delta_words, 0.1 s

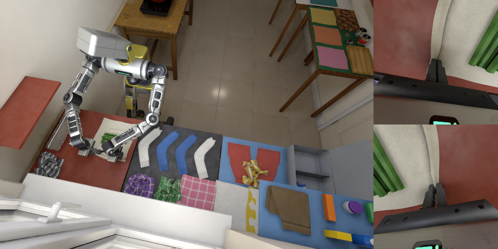R -602 1186 362, 0 100 -2, -19 -2 -98, 7. L -421 1186 324, 0 100 -2, 19 2 98, 2. Base. Camera 1980, 2 90 44, 100 -2 0

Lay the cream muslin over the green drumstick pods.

R up 13 away 6 tipnear 3 tipleft 1 close 1 L right 1 up 13 away 7 tipnear 3 open 3 B500500500
